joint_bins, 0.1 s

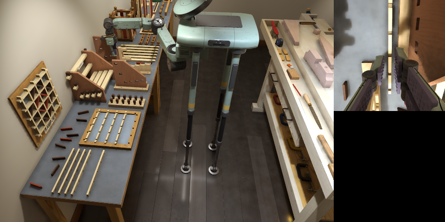R joints 66 109 -90 81 -72 93 14, 751 -246 137, 0 -3 -100, 0 -100 3, 15. Torso joints 616. Base. Camera 111 1460 1133, 9 -73 -68, -99 -12 -1

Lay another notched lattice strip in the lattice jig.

129 124 125 132 124 123 129 33 128 128 128 128
